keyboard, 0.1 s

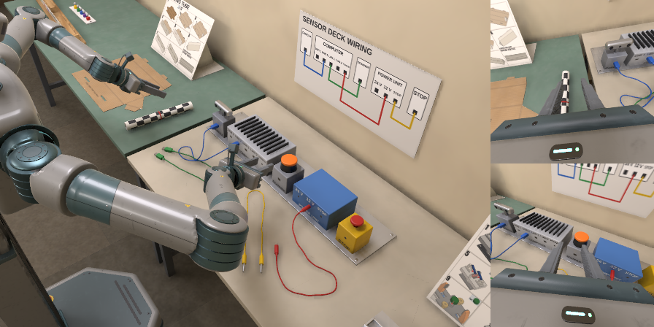R 50 931 1011, 50 44 75, 83 0 -56, 45. L -344 935 1442, 62 65 45, 59 0 -81, 45. Base. Camera 1100, 0 68 74, 100 1 0

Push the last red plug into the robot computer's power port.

R> d3 f5 s21 q3
